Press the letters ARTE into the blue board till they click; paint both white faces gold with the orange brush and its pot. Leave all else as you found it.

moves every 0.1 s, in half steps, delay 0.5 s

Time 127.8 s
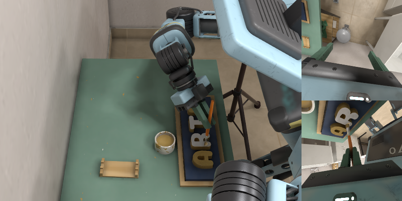C547 R547723427551570449570501571009e529710528 L532676314500600500503500400110e604645303

R500502504
R510502514
R516500520
R510502512
R492502496
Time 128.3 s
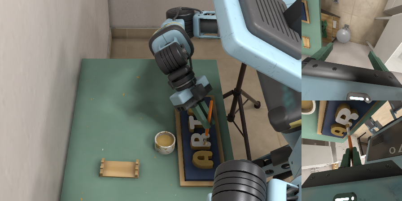C547 R545723426552570450570500572009e529710526 L532675314500600500503500400110e604645303

R478502483
R475502477
R484502488
R500502504
R510502516
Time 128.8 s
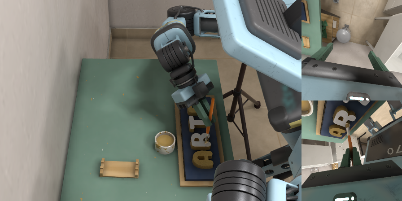C547 R547723429551570449570501571009e530710529 L532675314500600500503500400110e604645303

R513502522
R506502512
R492502494
R480502482
R475502477
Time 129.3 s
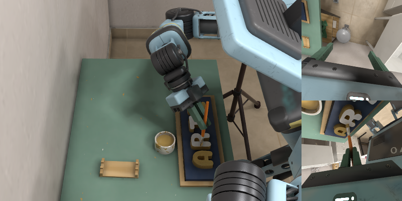C547 R543723426551569450570500572009e529710526 L532676314500600500503500400110e604645303

R484502488
R504502508
R518502520
R521502527
R514502516
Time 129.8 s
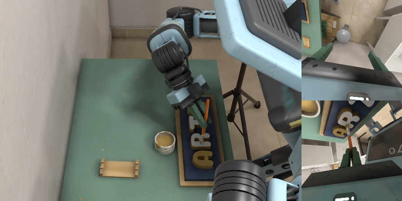C547 R542723427552569450570500572009e528710526 L532675314500600500503500400110e604645303

R498502500
R486502488
R480502482
R480502482
R482502482
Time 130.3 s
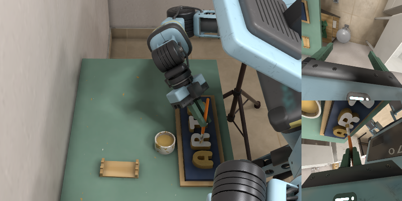C547 R544723430551570449570501571009e530710530 L532675314500600500503500400110e604645303

hold
R504502504
R514502514
R518500520
R520502520
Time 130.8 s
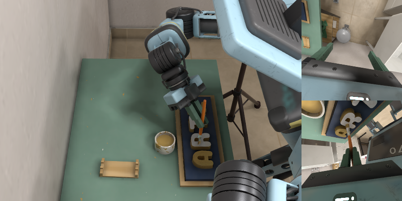C547 R541723427552570450570500572009e528710525 L532675314500600500503500400110e604645303

R520502520
R510502512
R494502496
R484502484
R481502478
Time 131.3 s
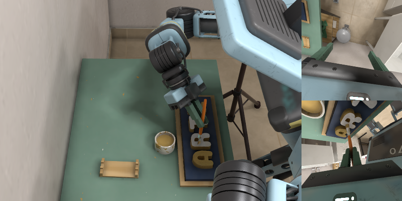C547 R543723429551570449570501571009e530710529 L532675314500600500503500400110e604645303

R479502477
R478502479
hold
R500502502
R510502514
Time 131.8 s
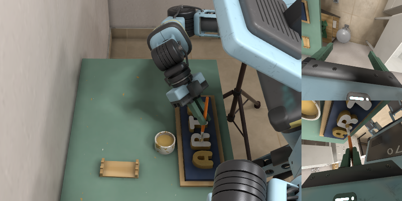C547 R542723429552570450570500572009e529710528 L532675314500600500503500400110e604645303

R514502520
R506502512
R492502496
R486502488
hold
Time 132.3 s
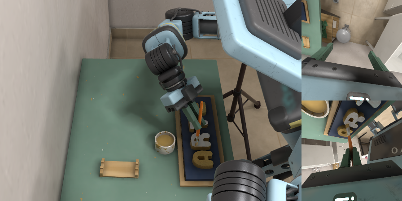C547 R540723426551569450570500572009e528710526 L532676314500600500503500400110e604645303

hold
hold
R494502494
R486502488
R488502490
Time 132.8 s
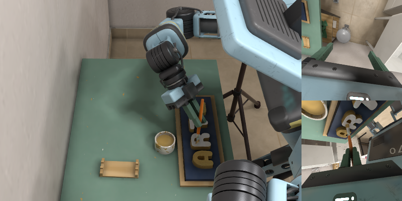C547 R540723428552570450570500572009e528710526 L532675314500600500503500400110e604645303

R500500502
R508502512
R512502518
hold
R496502498
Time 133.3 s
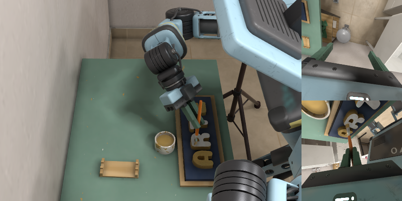C547 R538723427552570450570500572009e528710525 L532675314500600500503500400110e604645303

R486502488
R482502484
hold
R500502502
R508500510
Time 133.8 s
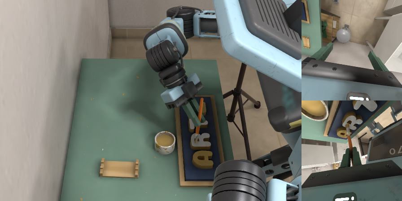C547 R539723429551570449570501571009e529710528 L532675314500600500503500400110e604645303

R512500514
hold
R498502498
R490502490
R486502486
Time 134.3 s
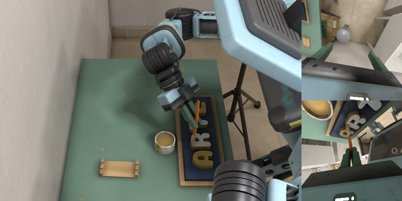C547 R537723427551570449570501571009e529710527 L532676314500600500503500400110e604645303

hold
R502502502
R508502508
R512502512
hold
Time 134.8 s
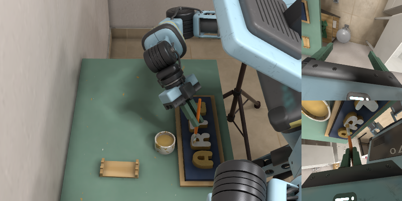C547 R538723428551570450570500572009e529710527 L532675314500600500503500400110e604645303

R498502498
R490502490
R488502488
hold
R500502502
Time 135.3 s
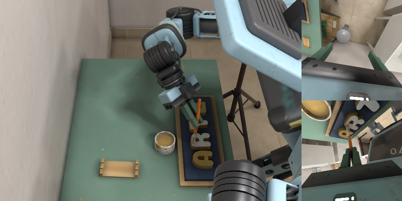C547 R538723429551570449570501571009e529710528 L532675314500600500503500400110e604645303

R508502508
R510502512
hold
R498502498
R494502492
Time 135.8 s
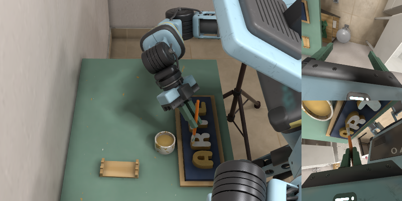C547 R537723427552570450570500572009e528710526 L532675314500600500503500400110e604645303

R490502490
hold
R500502500
R506502506
R510502508
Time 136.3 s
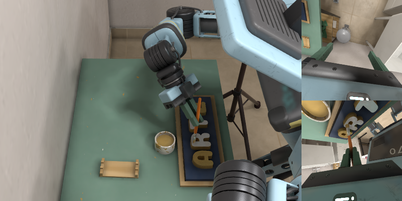C547 R538723429551570450570500571009e529710527 L532675314500600500503500400110e604645303

hold
R500502498
R494502494
R490502490
hold
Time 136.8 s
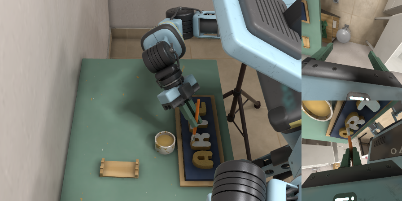C547 R537723428551570449570501572009e529710527 L532676314500600500503500400110e604645303

R500502502
R506502506
R510502510
R506502506
R498502498
